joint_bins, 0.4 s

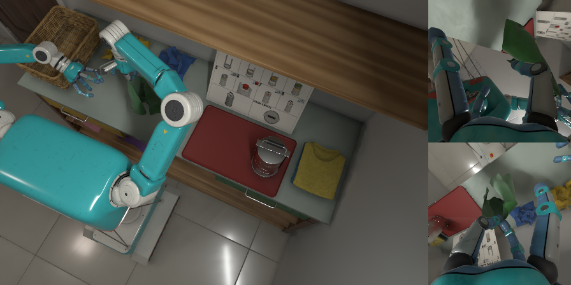R joints 129 46 -85 90 130 -95 57, 394 -78 359, 0 0 -100, 97 25 0, 0, tips 0 -3 123, 75 0 122, 0 10 122, -76 0 122. L joints 63 76 -52 128 -56 46 48, 356 116 204, -5 -82 -57, 100 -8 3, 56, tips 0 34 123, 94 0 110, 0 -35 123, -94 0 110. Torso joints 381. Base. Camera -44 -583 1330, 31 14 -94, 40 -92 0

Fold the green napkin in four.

128 129 124 128 128 130 145 0 128 128 128 128 128 128 128 128 128 128 128 128 119 125 126 135 123 105 136 113 128 128 128 128 128 128 128 128 128 128 128 128 128 128 128 128
